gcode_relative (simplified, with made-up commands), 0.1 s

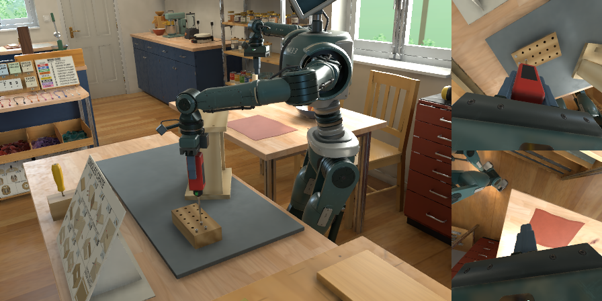R 222 -436 350, 0 0 -100, 88 -47 -1, 0. L 456 437 241, 1 0 -100, -15 -99 0, 42. Base. Camera 328 1536 737, 3 -93 -37, -100 -1 -5

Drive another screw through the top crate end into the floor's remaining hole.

T2 G91 G1 X-0.2 Y-0.9 Z-1.3 A0.0 B0.0 C0.0 S31.9
